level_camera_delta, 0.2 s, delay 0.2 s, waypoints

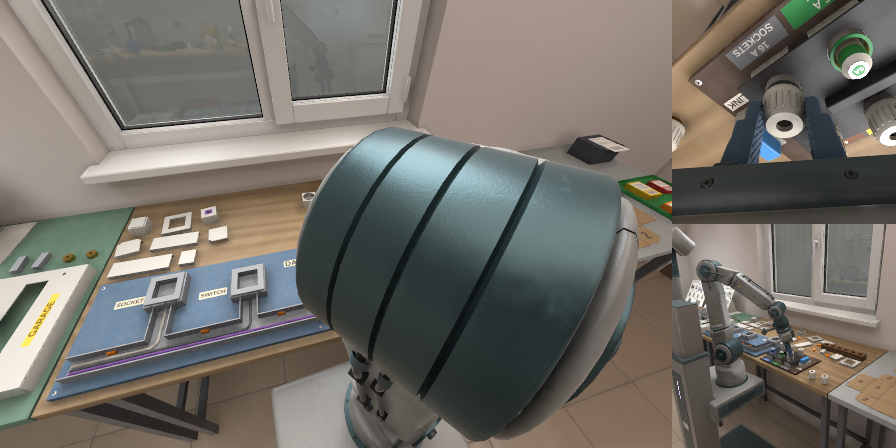R 265 478 346, 8 97 23, -95 0 31, 32. Base. Camera 550, 0 70 71, 100 0 0

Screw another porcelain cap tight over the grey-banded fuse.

R499502502500601500468 B500500500
